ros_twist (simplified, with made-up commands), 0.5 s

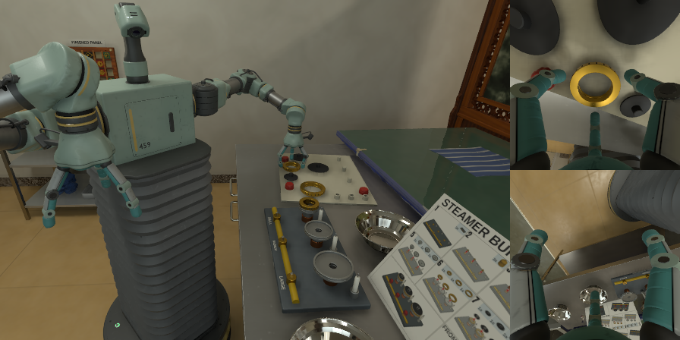R 367 -264 317, 0 0 -100, 0 100 0, 142, tips 0 -82 147, 71 41 147, -71 41 147. L 141 621 42, 0 0 -100, 98 18 0, 95, tips 0 56 146, 48 -28 146, -48 -28 146. Base. Camera 919 -395 641, -63 63 -45, 70 72 2

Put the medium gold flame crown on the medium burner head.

right_twist: {linear: {x: 0.001, y: 0.001, z: 0.000}, angular: {x: 0.00, y: 0.00, z: 0.00}}
right_gripper: {position: 0.142}
right_thumb: {thumb_x: 0.000, thumb_y: 0.000, thumb_z: 0.000}
right_index: {index_x: 0.000, index_y: 0.000, index_z: 0.000}
right_middle: {middle_x: 0.000, middle_y: 0.000, middle_z: 0.000}
left_twist: {linear: {x: 0.000, y: -0.001, z: -0.009}, angular: {x: 0.00, y: 0.00, z: 0.00}}
left_gripper: {position: 0.095}
left_thumb: {thumb_x: 0.000, thumb_y: 0.000, thumb_z: 0.000}
left_index: {index_x: 0.000, index_y: 0.000, index_z: 0.000}
left_middle: {middle_x: 0.000, middle_y: 0.000, middle_z: 0.000}
cmd_vel: {linear: {x: 0.000, y: 0.000}, angular: {z: 0.000}}
